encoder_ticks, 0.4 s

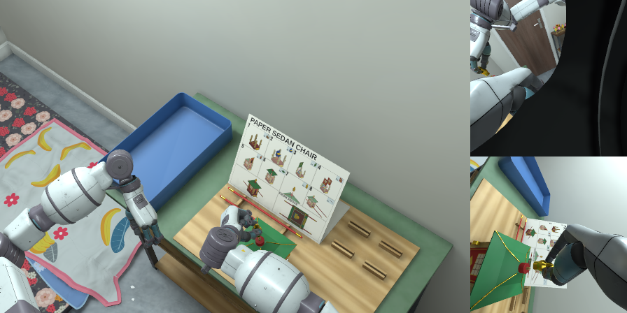R joints 107 23 -81 114 33 -83 19, 725 97 292, 57 -37 -73, 55 83 1, 3, tips 21 42 153, 24 75 155, 9 56 79. L joints 61 68 -28 103 117 -100 -62, 532 398 216, -21 -1 -98, 13 99 -4, 40, tips 22 -28 153, 30 -88 154, 6 -88 155. Torso joints 461. Base. Camera 97 -447 1761, 44 41 -80, 60 -80 -8
3271,2306,1121,3346,2427,1100,2259,3,21,42,153,24,75,155,9,56,79,2744,2826,1732,3224,3374,914,1348,40,22,-28,153,30,-88,154,6,-88,155,461,0,0,2048

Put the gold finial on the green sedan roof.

3266,2319,1121,3360,2426,1092,2262,0,22,46,152,24,71,154,9,55,79,2745,2826,1731,3225,3373,913,1349,40,22,-27,153,30,-87,154,6,-87,155,461,0,0,2048
